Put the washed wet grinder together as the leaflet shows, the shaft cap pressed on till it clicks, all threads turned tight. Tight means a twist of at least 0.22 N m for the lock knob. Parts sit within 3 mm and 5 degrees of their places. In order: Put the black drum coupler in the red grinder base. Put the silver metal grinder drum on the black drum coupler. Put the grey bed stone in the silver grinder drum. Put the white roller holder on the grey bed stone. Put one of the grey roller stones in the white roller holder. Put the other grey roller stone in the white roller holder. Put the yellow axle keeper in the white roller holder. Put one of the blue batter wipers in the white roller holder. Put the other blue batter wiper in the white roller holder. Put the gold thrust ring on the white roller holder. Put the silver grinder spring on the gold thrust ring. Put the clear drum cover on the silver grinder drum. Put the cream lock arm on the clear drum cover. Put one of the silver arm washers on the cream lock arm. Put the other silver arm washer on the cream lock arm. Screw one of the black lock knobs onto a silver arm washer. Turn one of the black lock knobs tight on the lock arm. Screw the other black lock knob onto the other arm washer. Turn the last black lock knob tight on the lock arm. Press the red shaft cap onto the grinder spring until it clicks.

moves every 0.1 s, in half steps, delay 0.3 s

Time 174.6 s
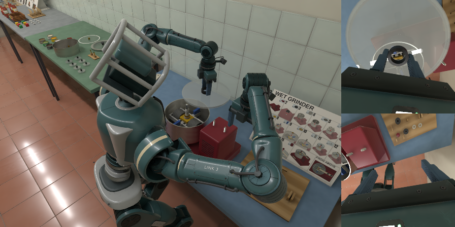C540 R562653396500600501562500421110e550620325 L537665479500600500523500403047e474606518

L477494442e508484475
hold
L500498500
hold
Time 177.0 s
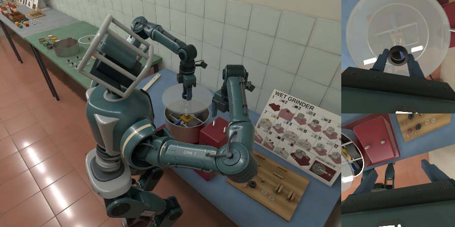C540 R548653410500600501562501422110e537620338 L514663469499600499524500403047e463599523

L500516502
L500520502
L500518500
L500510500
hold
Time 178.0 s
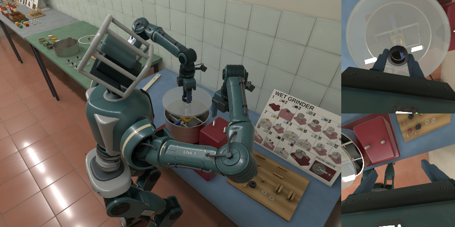C540 R548653410500600501562501422110e537620338 L514667470499600499524500403047e464601524

L500546500
L500546500e512510499
L498544500
L500542500
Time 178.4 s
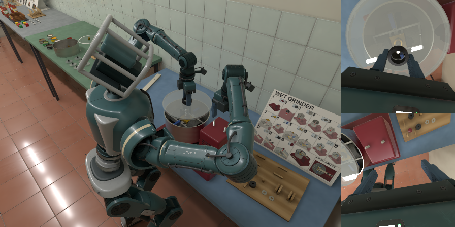C540 R548653410500600501562501422110e537620338 L514672470499600500523500403047e465602524

L500534500
L500522500
L500514500
L500510500
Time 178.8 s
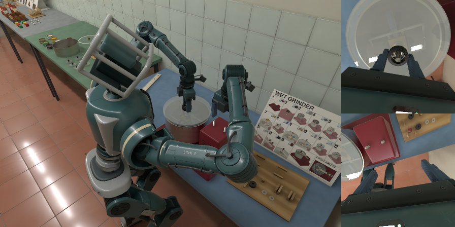C540 R548653410500600501562501422110e537620338 L514682470499600500523500403047e468605524

L500506500
hold
hold
hold
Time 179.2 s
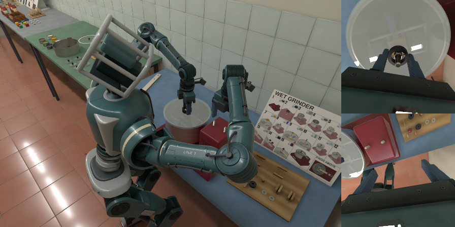C540 R548653410500600501562501422110e537620338 L514685470499600500523500403047e469607525

L500502500
L500504500
L500504500
hold
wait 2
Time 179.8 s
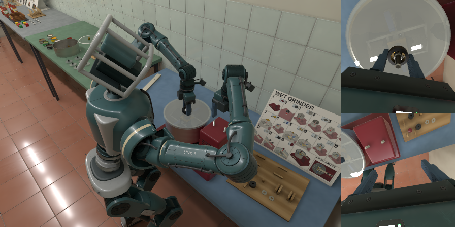C540 R548653410500600501562501422110e537620338 L514686470499600500523500403047e470607525

L500502502500500500516
hold
hold
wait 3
L500490498
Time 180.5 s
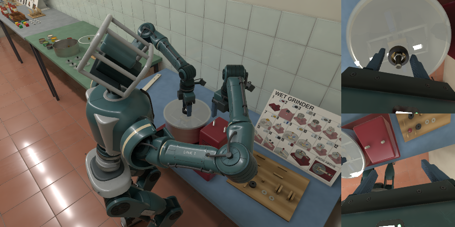C540 R548653410500600501562501422110e537620338 L514686470499600500523500403063e470607525

L500474498
L500442498e482476495
L498418506500498500497e470468498
L487430531500494500500
L477460560500490502500
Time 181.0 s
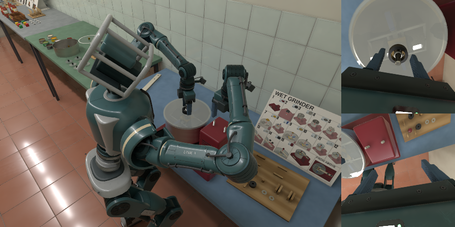C540 R548653410500600501562501422110e537620338 L514680470499600500523500403063e468605524

L469484586500486502500
L464498595500484500500e427514556
L462516597500484500500e423520556
L462530597502484500500
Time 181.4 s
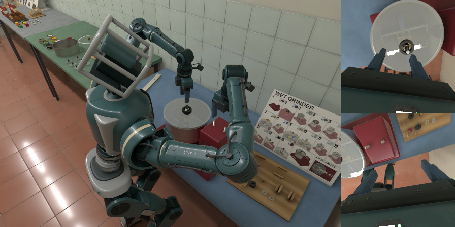C540 R548653410500600501562501422110e537620338 L511670478499600499528499404060e460602529

L464538595502484500500
L464538595502484500500
L464538595500484502500e431542537
L464538595500482502500e431542531
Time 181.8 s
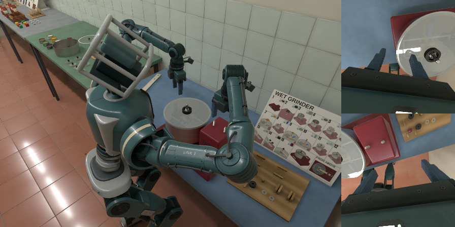C540 R548653410500600501562501422110e537620338 L502674499500600499539499408060e444607541

L464538593502484500500
L464538593502484500500e434562527
L464538593500484500500
L464538595500484500500
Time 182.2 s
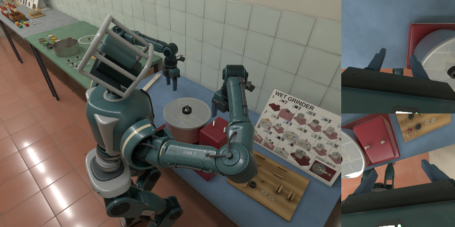C540 R548653410500600501562501422110e537620338 L494682519499600499550499414060e429617549

L464536595502484500500e443558509
L464538595502484500500e452550504
L464538595502484500500
L464538593502484500500
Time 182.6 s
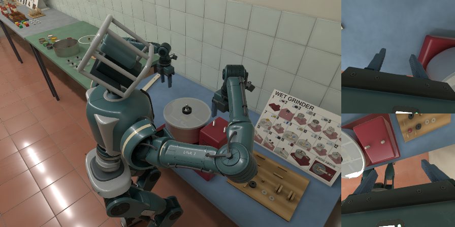C540 R548653410500600501562501422110e537620338 L486691539499600498560499420060e415630553

L464538593500484500500
L464538595500484500500
L466538596502484500500
L466538596502484500500
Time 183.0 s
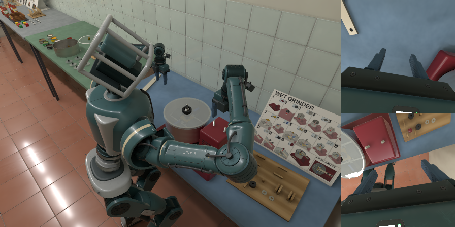C540 R548653410500600501562501422110e537620338 L478699559499600498569499428060e405639553

L464538595502484500500
L464538595502484500500
L466536594500484500500
L466536594500484500500
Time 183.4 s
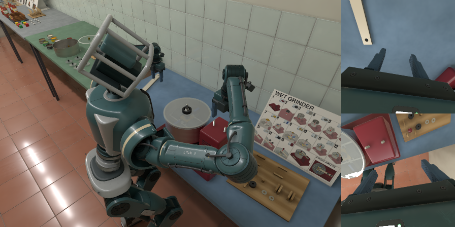C540 R548653410500600501562501422110e537620338 L470708580499600498577500437060e401643553

L466538596502484500500
L466538594502484500500
L469536588502484498500
L474536576502486498500
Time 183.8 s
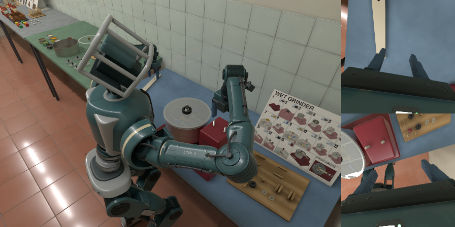C540 R548653410500600501562501422110e537620338 L461716600499600498584500446060e405644554

L486536547
L499532518502498500500
L504520502
L502508498
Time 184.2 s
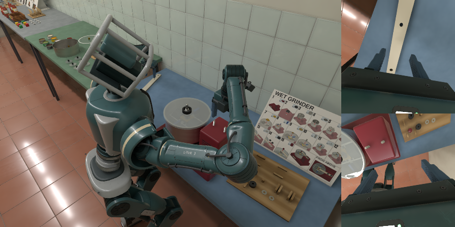C540 R548653410500600501562501422110e537620338 L454723617499600499590500456060e415647556

hold
hold
L500520500
L500542500
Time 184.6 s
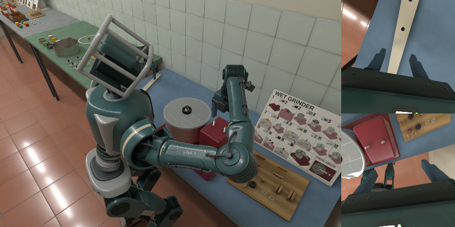C540 R548653410500600501562501422110e537620338 L454727618499600500590500456060e419650556

L500552500
L500546500
L500534500
L500522500
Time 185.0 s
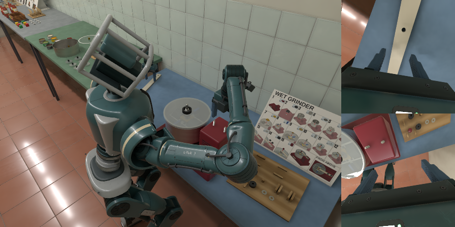C540 R548653410500600501562501422110e537620338 L454733618499600500590501456060e420652556

L502510500
hold
hold
L500500500500500500460
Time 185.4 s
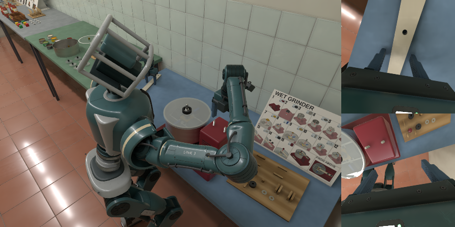C540 R548653410500600501562501422110e537620338 L454739618499600500590501456060e423656556

L500500500500500500460
L500500500500500500460
L500500500500500500460
L500500500500500500462
hold
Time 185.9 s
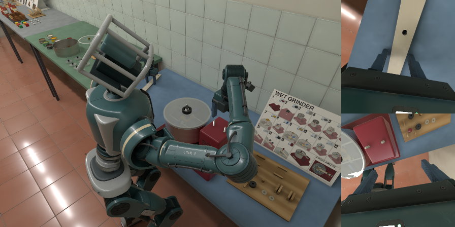C540 R548653410500600501562501422110e537620338 L454739618499600500590501456047e423656556

hold
hold
L500468500
L500434500
L500408498
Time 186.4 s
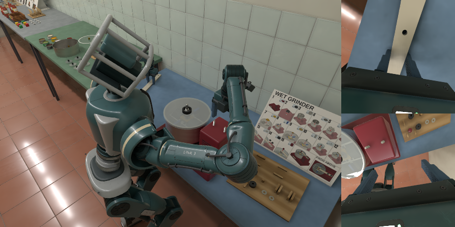C540 R548653410500600501562501422110e537620338 L454739618499600500590500456035e423656556

Re500500500 L502400494e468454499
L510408477498506500500
L520426453498516500500
L530446430500524500500
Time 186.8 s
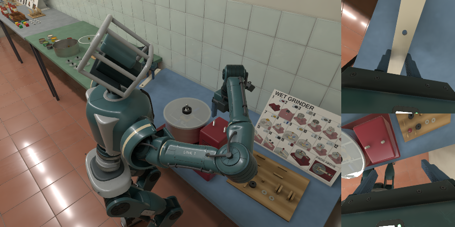C540 R548653410500600501562501422110e537620338 L454725618500600500590500456035e418650556

L539460413500528500500
L544466405498530500500
L544468403498532500500
L544468403498532500500
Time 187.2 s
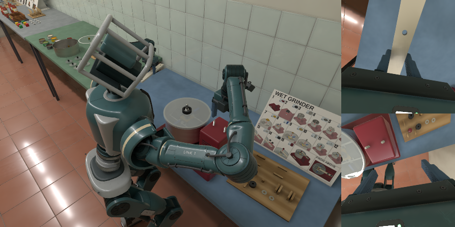C540 R548653410500600501562501422110e537620338 L459711606500600500583500445035e409644555

L544468401500532500500e496490498
L544466401498532500500e506486500
L544466403498532500500e512484501
L544468403498532502500
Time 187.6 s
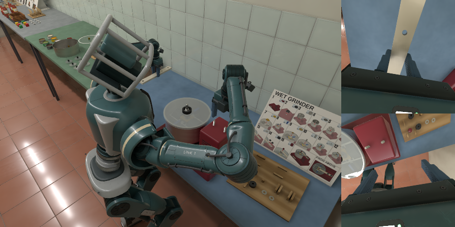C540 R548653410500600501562501422110e537620338 L469704586500600500568500427035e403644553

L544468401498532502500
L544466401498532500500
L544468403500532500500
L544468403500532500500
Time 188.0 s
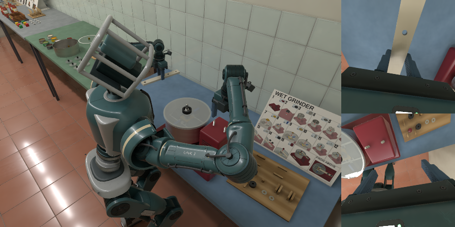C540 R548653410500600501562501422110e537620338 L479697566499600499549500413035e405641554

L544466403498532500500
L542466403498532500500e558462497
L542468403498532500500e563458493
L544468403500530500500e571460488
